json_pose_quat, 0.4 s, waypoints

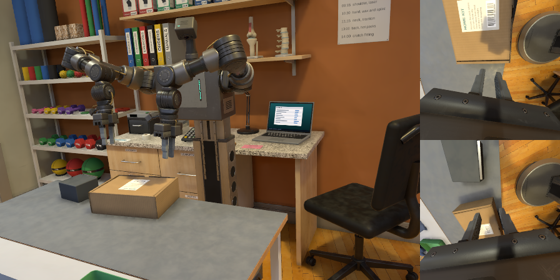R 488 -187 222, 14 9 -99, -98 -10 -15, 40. L 519 134 195, 12 -6 -99, -98 12 -13, 23. Base. Camera 1538 858 546, -86 -46 -24, -45 89 -7
{"right": {"position": [0.488, -0.187, 0.222], "rotation": [0.083, -0.740, 0.667, -0.022], "gripper": 0.040}, "left": {"position": [0.519, 0.134, 0.195], "rotation": [0.025, -0.659, 0.749, -0.062], "gripper": 0.023}, "base": [0.000, 0.000, 0.000]}

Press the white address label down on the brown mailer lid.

{"right": {"position": [0.489, -0.188, 0.222], "rotation": [0.083, -0.740, 0.667, -0.021]}, "left": {"position": [0.527, 0.039, 0.142], "rotation": [0.029, -0.744, 0.667, -0.032], "gripper": 0.000}}
